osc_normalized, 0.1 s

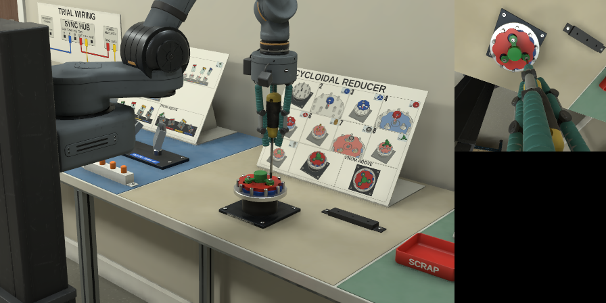R 484 -143 189, 1 0 -100, 94 -34 1, 26. Base. Camera -650 -1079 655, 69 65 -32, 69 -72 1

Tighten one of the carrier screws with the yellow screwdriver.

[0.008, -0.002, -0.001, -0.001, -0.001, 0.321, 1.00, 0.000, 0.000, 0.000]
